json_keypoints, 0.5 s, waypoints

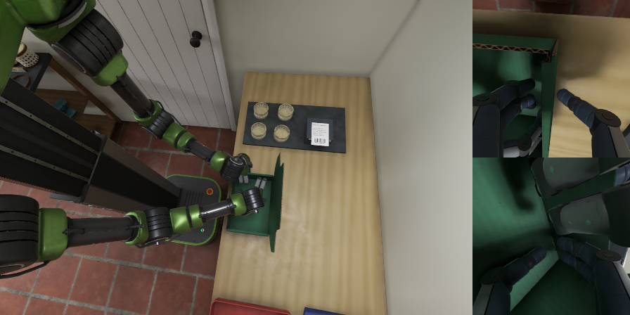R 518 93 825, 14 71 -69, 14 68 72, 17, tips 0 -15 143, 12 16 145, -12 21 146. L 453 124 849, 19 -10 -98, 2 100 -9, 29, tips 0 17 145, 12 -30 146, -12 -29 146. Base. Camera 533 -165 1881, -13 33 -93, 99 15 -9
{"right": {"points": [500.3, 7.6, 908.2, 515.1, 80.2, 812.0, 520.1, 105.1, 838.6], "thumb": [0.0, -15.0, 143.3], "index": [11.5, 16.3, 145.3], "middle": [-11.5, 21.4, 146.4]}, "left": {"points": [430.9, 136.1, 966.4, 453.7, 148.8, 846.7, 452.7, 100.2, 851.3], "thumb": [0.0, 16.6, 144.9], "index": [11.5, -29.7, 146.0], "middle": [-11.5, -28.9, 146.1]}, "base": [0.0, 0.0, 0.000]}

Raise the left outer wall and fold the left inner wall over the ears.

{"right": {"points": [499.1, 8.1, 902.8, 510.6, 66.1, 791.3, 521.5, 119.2, 847.3], "thumb": [0.0, -48.6, 147.8], "index": [11.5, 32.5, 148.3], "middle": [-11.5, 21.5, 146.3]}, "left": {"points": [442.7, 180.6, 1009.8, 458.4, 131.4, 898.6, 455.8, 90.8, 927.4], "thumb": [0.0, 24.1, 145.7], "index": [11.5, -22.9, 146.3], "middle": [-11.5, -22.8, 146.4]}, "base": [-0.1, -0.1, 0.000]}
